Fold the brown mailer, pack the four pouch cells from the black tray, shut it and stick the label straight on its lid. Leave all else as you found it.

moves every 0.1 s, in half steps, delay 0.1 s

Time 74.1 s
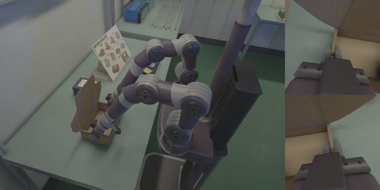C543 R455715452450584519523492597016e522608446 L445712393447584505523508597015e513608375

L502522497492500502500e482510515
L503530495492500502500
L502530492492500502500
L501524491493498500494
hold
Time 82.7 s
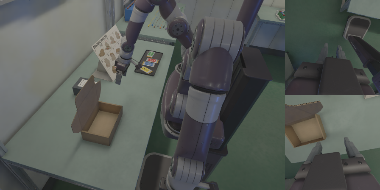C543 R479666463484598505531500595076e519548458 L530656299500600499525501597030e539541336

B502498500
B507491499
B516480498
B524469498
B531461497
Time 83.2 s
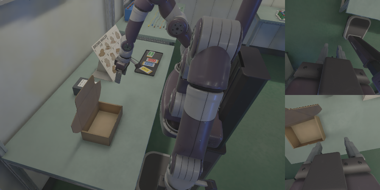C543 R477666467483598506531500595076e517548463 L529657302499600500526501597030e537541341

B536455496
B538451496
B538451496
B536454496
B532460496
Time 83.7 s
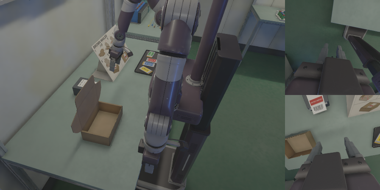C543 R465667497484598505533500594076e506548490 L515656332500600499527501596030e524541369

B525469497
B518478498
B509489499
hold
hold
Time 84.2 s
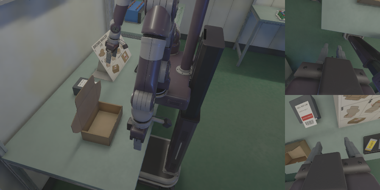C543 R458667516484599505534501594076e499548508 L506656350500600498528502596030e516541386

hold
hold
hold
hold
hold
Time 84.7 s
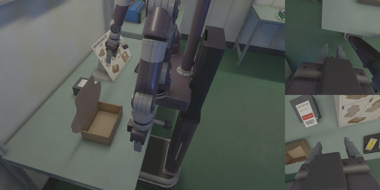C543 R459666514484598506534500594076e499548508 L507656349500600499528501596030e516541386

hold
R537520532499506497500
R571542564498512496500
R588554579496514495500
R589554580497514493500
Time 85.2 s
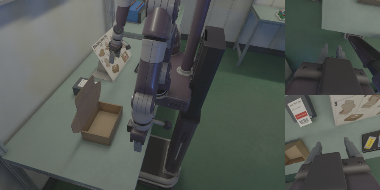C543 R463669518485599506536500593076e498549513 L507656348500600499528501596030e516541386

R588550579497514493500
R585548580499514495500
R583548579500514493500
R585550580498516492500
R585550580498516492500
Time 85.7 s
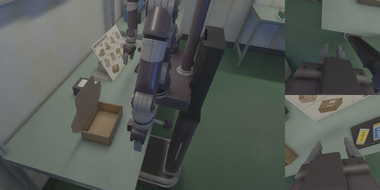C543 R488685541491600503549502587076e499559536 L507656349500600499528501596030e516541386

R585552580499514495500
R586552578499514495500
R587552576500514493500
R586552578500514493500
R580548572500514493500
